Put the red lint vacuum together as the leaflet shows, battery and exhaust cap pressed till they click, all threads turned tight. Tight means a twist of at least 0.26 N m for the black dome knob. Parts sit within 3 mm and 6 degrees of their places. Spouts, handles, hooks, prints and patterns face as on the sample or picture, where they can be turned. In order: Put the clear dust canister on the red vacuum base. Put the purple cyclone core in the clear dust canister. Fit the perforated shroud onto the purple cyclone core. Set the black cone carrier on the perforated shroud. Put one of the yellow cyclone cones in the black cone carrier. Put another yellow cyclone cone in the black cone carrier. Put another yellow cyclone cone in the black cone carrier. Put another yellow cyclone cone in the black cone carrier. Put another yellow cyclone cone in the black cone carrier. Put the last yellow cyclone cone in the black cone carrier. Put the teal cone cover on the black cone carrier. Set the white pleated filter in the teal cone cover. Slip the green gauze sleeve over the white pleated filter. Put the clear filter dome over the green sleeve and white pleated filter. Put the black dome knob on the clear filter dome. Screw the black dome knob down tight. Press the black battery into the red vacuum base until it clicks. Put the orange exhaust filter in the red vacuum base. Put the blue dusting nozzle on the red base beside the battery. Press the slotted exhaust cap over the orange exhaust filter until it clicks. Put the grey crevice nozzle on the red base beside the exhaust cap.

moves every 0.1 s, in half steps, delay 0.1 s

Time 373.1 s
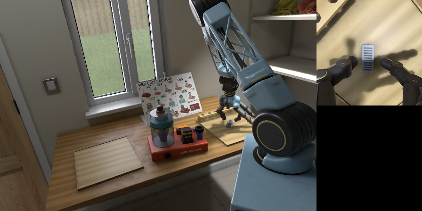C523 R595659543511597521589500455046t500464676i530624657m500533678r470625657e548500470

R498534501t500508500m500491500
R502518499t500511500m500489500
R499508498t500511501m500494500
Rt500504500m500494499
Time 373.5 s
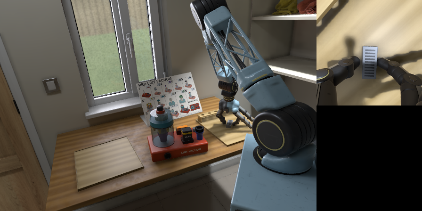C523 R595666544511597521589500455032t500470676i530624657m500526678r470625657e550504474

Rt500505500m500495500
Rt500506498i500498502m500488496r500498502
Rt500513495i500494505m500478491r500493506
R500502500499500498500t500520492i500493506m500471486
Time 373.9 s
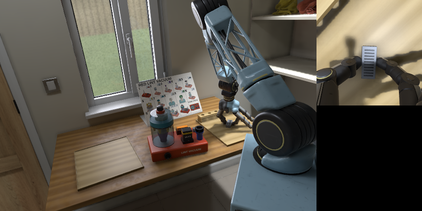C523 R595666544510597522589501455026t500473676i530624657m500523679r470624657e551503474

R499486498499498498500i500492506m500472487r500492506
R497470497499496498500i500492506m500472488r500492506
R486462493500486500500t500514495i500492506m500479492r500492506
R474464489500474500500t500508498i500492505m500487496r500492505
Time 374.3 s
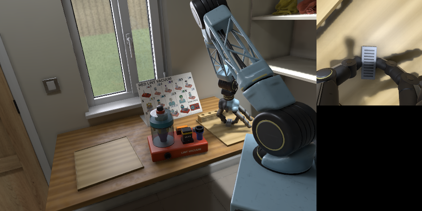C523 R594663544511597522590500456023t500475675i530615664m500521678r470616664e549502472

R470466484500468500500t500509497i500492505m500486495r500492505
R464468482500464500500t500512496i500492505m500482493r500492505
R463470483500462500500t500514495i500492505m500479492r500492505
R463470485500462500500t500516495i500492505m500477491r500492505
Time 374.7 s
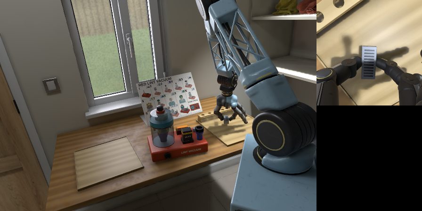C523 R588656541506597524597500476024t500474676i530606670m500522678r470606671e554494465

R463470483498462501500t500517494i500493504m500474489r500494503
R463470483498462501500t500519493m500471487
R461472484500462500500
R463472485500462500500r500498501
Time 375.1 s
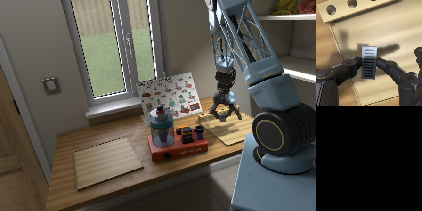C523 R580650538500597524600500504023t500475675i530598675m500522678r470598675e559487458

R463474483498462501500i500499500r500497501
R463476483499462503500
R463478485501462502500
R463478485500462500500i500498500
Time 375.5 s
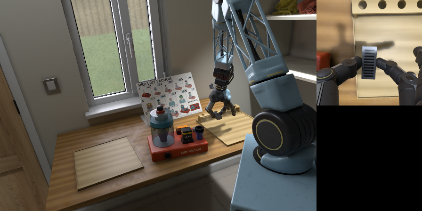C523 R572644534493597523595500531023t500475675i530596676m500521678r470595676e563483453

R461480484498462501500
R461482484498462501500
R463484485500462500500
R463486485500462500500
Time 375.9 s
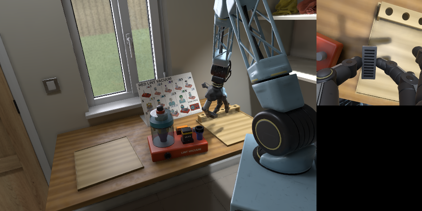C523 R564640531487597520583500556023t500475675i530594676m500521678r470595676e566479449

R462488486500462500500
R463490485498464501500
R463492485498464501500
R463494483499462503500
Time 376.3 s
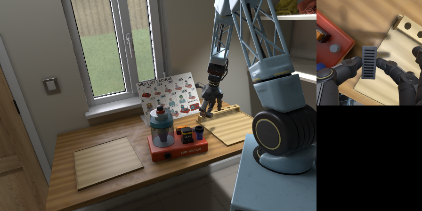C523 R556638528482597516565499576023t500475675i530594676m500521678r470595676e568478447

R463496485501462502500
R463498485500462500500
R461500484500462500500
R461502484500462500500
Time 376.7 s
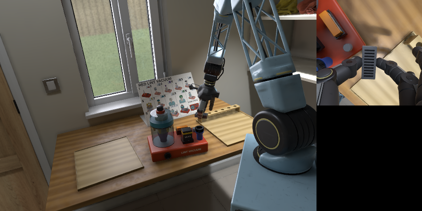C523 R548637524478597510541500591023t500475675i530594676m500521678r470595676e569478446

R463500485498462501500
R462500486498462501500
R462500486500462500500
R463500483500464500500
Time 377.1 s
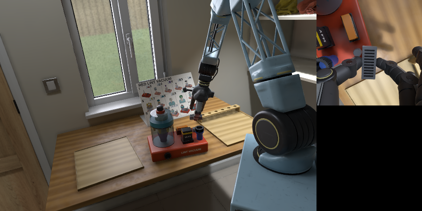C523 R539637521476597502511500599023t500475675i530594676m500521678r470595676e568479448

R463500485501466502500
R469500487501470502500
R477504492500478500500
R485508495498486501500
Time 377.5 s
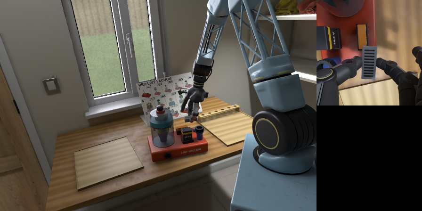C523 R533637518476597498490500599023t500475675i530594676m500521678r470595676e567479449

Rt500516494i500500501m500475489
R499504498500498500500t500511497i500499501m500483494r500499501
Rt500508498m500487496
Ri500499500r500499500
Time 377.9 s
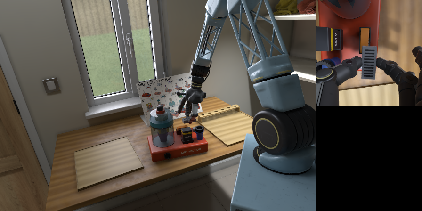C523 R531638517476597496483500599023t500475676i530594677m500522678r470594677e567480450

R500500500t500509497
R490500496i500501500
R476502488
R463506483
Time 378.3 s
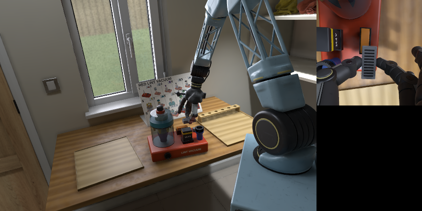C523 R529638516476597496483500599024t500475676i530594676m500522678r470593677e566480450

R459508480
R464506482
R473504487
R484506494
